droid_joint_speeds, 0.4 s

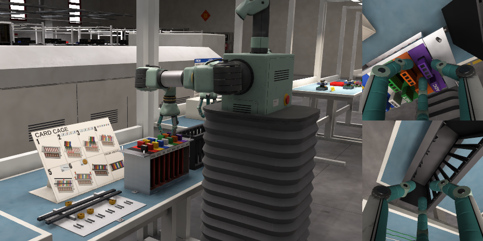R joints 108 63 -119 103 -111 89 -168, 467 -391 250, 1 1 -100, 100 -1 1, 30, tips 0 -23 147, 20 12 146, -20 11 147. L joints 86 0 -98 78 -121 95 -38, 494 -89 201, 0 -3 -100, 2 -100 3, 35, tips 0 26 147, 23 -14 147, -21 -12 146. Torso joints 450. Base. Camera -562 1376 627, 55 -81 -20, -83 -56 2

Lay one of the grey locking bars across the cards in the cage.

[-0.03, -0.01, 0.00, -0.02, 0.00, -0.03, 0.01, 0.79, 0.000, 0.000, 0.000, 0.000, 0.000, 0.000, 0.000, 0.000, 0.000, 0.04, 0.42, 0.11, 0.40, -0.09, 0.16, 0.28, 0.74, 0.000, 0.000, 0.000, 0.000, 0.000, 0.000, 0.018, 0.006, -0.002, 0.009, 0.000, 0.000, 0.000]
